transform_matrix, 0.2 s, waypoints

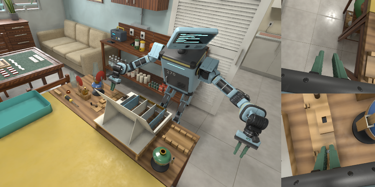R 548 -405 92, 38 0 -93, 3 -100 1, 8. L 577 662 191, 46 1 -89, 0 -100 -1, 22. Base. Camera 1344 508 942, -65 -47 -59, -63 78 7
right matrix: 0.925 0.033 0.378 0.548 0.035 -0.999 0.003 -0.405 0.378 0.010 -0.926 0.092; gripper: 0.008
left matrix: 0.890 0.005 0.456 0.577 0.002 -1.000 0.007 0.662 0.456 -0.006 -0.890 0.191; gripper: 0.022
base: 0.000 0.000 0.000

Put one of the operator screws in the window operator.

right matrix: 0.925 0.034 0.378 0.555 0.035 -0.999 0.004 -0.383 0.378 0.010 -0.926 0.097; gripper: 0.000
left matrix: 0.890 0.004 0.456 0.577 0.001 -1.000 0.006 0.662 0.456 -0.005 -0.890 0.191
